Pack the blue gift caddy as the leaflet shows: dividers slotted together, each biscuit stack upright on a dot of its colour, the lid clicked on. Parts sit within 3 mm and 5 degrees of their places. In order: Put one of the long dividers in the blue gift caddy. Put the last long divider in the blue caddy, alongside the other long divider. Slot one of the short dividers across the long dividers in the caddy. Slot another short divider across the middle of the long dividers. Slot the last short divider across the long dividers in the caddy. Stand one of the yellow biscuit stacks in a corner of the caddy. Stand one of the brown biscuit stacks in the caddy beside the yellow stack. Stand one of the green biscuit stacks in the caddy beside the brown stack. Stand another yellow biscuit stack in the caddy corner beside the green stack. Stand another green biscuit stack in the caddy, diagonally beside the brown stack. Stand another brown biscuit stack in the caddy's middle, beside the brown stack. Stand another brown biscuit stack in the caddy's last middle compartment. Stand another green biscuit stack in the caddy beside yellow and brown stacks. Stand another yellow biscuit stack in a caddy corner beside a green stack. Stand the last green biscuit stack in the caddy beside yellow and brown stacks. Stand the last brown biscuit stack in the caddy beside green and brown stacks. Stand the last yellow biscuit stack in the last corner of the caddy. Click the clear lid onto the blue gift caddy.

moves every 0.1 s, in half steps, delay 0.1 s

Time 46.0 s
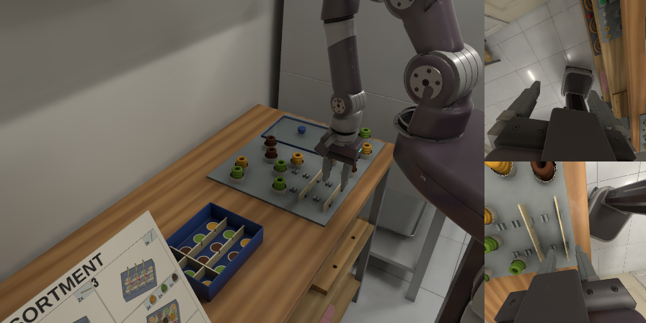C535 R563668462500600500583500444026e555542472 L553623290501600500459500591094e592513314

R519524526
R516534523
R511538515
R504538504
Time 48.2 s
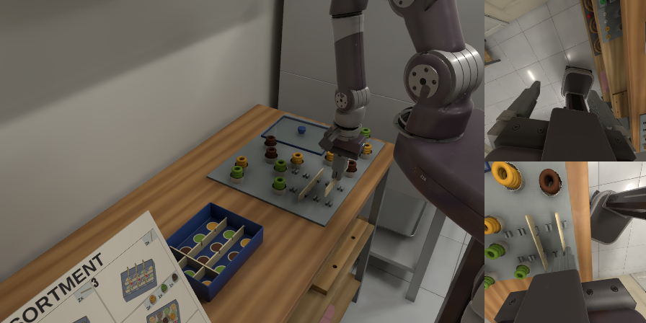C535 R564664465500600500586500449002e557537470 L553623290501600500459500591094e592513314

R431486455500464500500
R425494452499462501500
R425496452499460501500
R425498452499460501500
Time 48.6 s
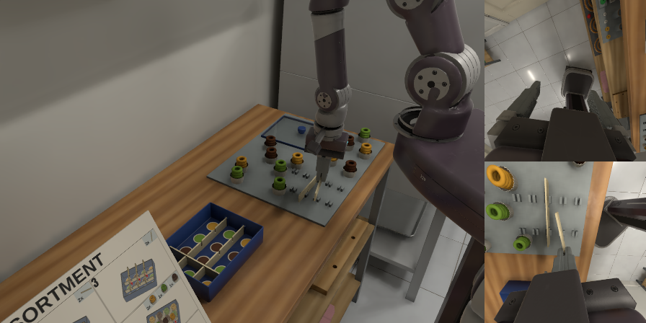C535 R549662456501600501596500472002e544535456 L552623290501600500459500591094e592513314

R425498452499462501500
R425498452499462501500
R427498453499462501500
R427498453499460501500
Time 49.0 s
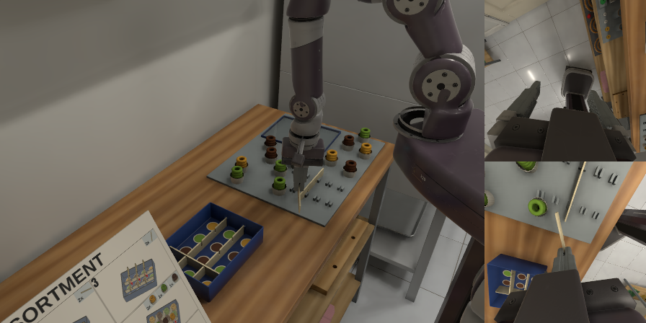C535 R535662447501600501600500497002e537535446 L552623290501600500459500591094e592513314

R424498453499460501500
R424498453499462501500
R424496453500462500500
R424496453501462501500
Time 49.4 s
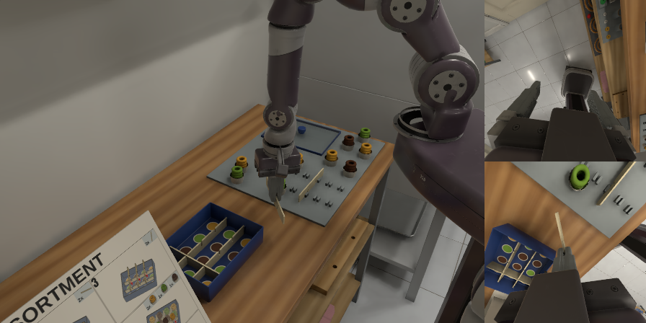C535 R520662438500600500597500524002e531536435 L553623290501600500459500591094e592513314

R425498452500460503500
R427500451499460501500
R425500452499462501500
R425504452499462501500
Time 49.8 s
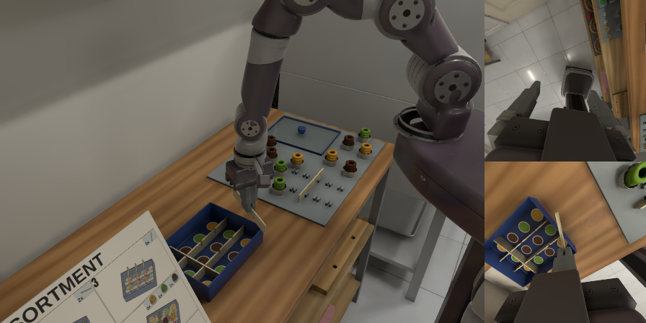C535 R502662427500600501584499554002e526540425 L553623290501600500459500591094e592513314

R430508454500462500500
R439514461500462500500
R450518467499462501500
R465520478500470503500
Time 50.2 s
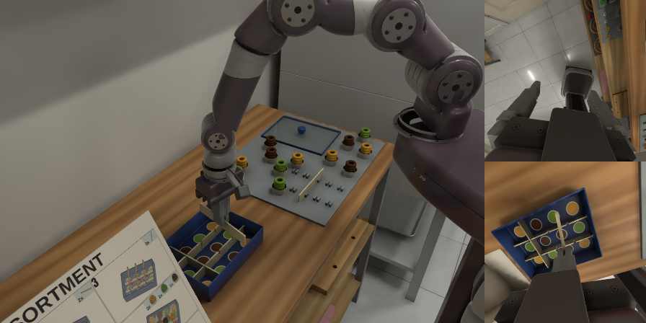C535 R489664419501600501569499572002e522546420 L552623290501600500459500591094e592513314

R479516487500478503500
R490508493499488501500
hold
hold
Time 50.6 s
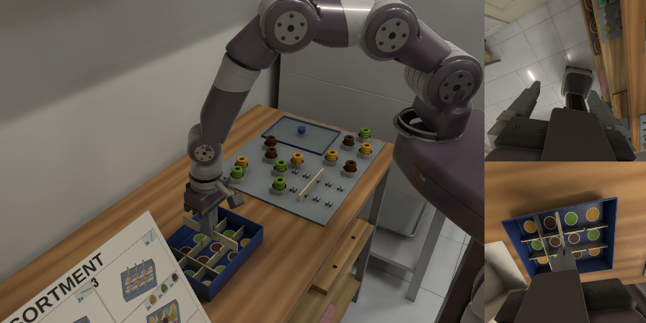C535 R483668416500600500556500583002e520551418 L553623290501600500459500591094e593513314

hold
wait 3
R503502500
R501506499
R501514499
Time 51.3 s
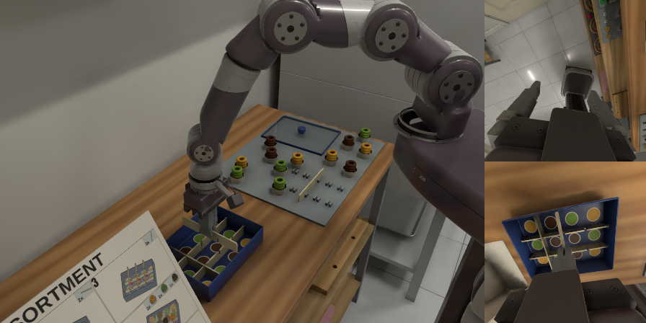C535 R483668416500600500556500583002e520552418 L553623290501600500459500591094e593513314

R503520500
R503526500
R501526501
R503526500
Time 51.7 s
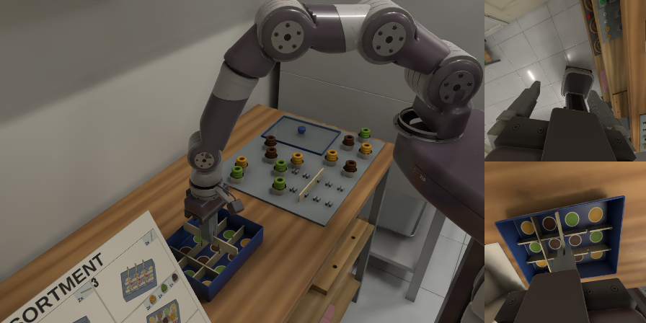C535 R483673415500600500556500583002e518556418 L553623290501600500459500591094e593513314

R503524500
R503524500
R503524500
R503522500
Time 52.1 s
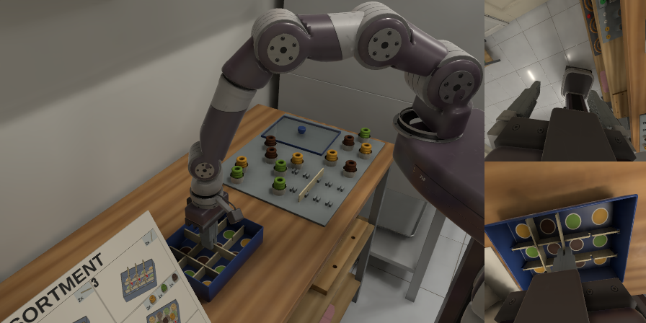C535 R483679416500600500556500583002e517561418 L553623290501600500459500591094e593513314

R500516500
R503508500
hold
R503506500501500501500
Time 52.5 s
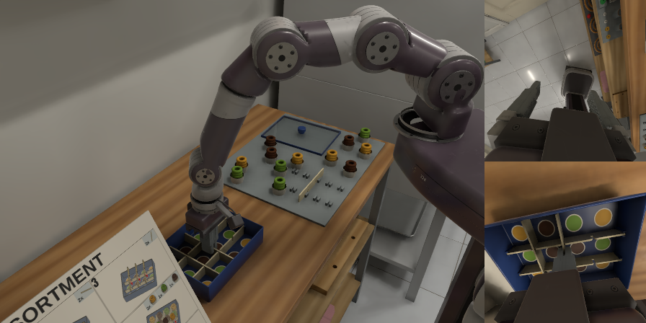C535 R483681415500600500556500583002e517563418 L553623290501600500459500591094e592513314

hold
hold
R503506500500500500512
hold
